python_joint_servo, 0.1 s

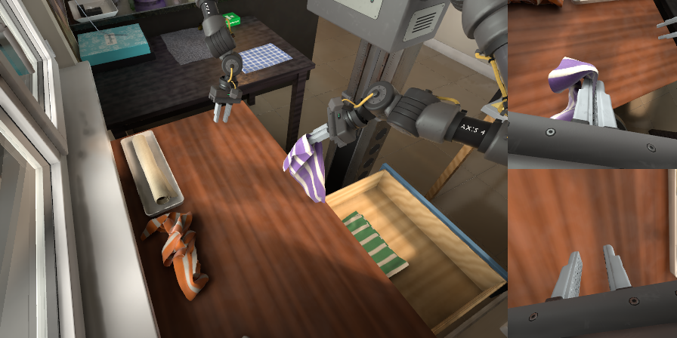R joints 73 33 -124 108 -32 -43 59, 467 -202 912, 38 12 -92, 93 -3 38, 29. L joints 33 62 -77 144 -15 -52 78, 360 181 1062, 53 -48 -70, -57 -81 12, 2. Torso joints 940. Camera 783 602 1606, -32 -57 -76, -86 51 -1
right.servo_j([1.269, 0.582, -2.158, 1.888, -0.558, -0.759, 1.029])
right.gripper.move(0.029)
left.servo_j([0.578, 1.079, -1.349, 2.506, -0.270, -0.911, 1.362])
left.gripper.move(0.002)
torso.move(0.940)

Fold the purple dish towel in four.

right.servo_j([1.271, 0.583, -2.157, 1.890, -0.562, -0.757, 1.031])
right.gripper.move(0.030)
left.servo_j([0.673, 1.012, -1.358, 2.494, -0.376, -0.992, 1.361])
left.gripper.move(0.004)
torso.move(0.939)
